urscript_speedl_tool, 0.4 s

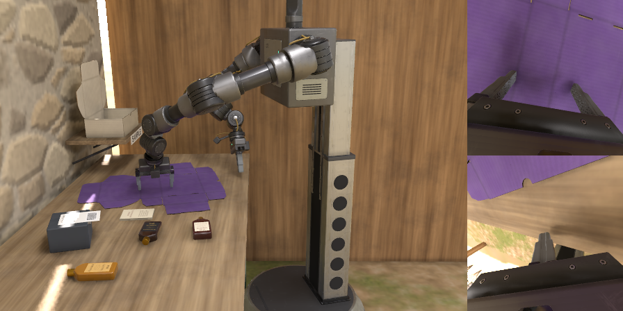R 16 583 1785, 9 91 -41, -19 42 89, 0. L -312 594 1648, -9 91 41, 98 0 21, 110. Base. Camera 617, -1 28 96, 100 2 0

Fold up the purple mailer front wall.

speedl(in_tool([0.000, 0.000, 0.000, 0.00, 0.00, 0.00]), a=5) # right
rq_move(254) # right
speedl(in_tool([-0.012, 0.005, 0.026, 0.00, 0.00, 0.00]), a=5) # left
rq_move(0) # left
set_base([0.000, 0.000, 0.000])
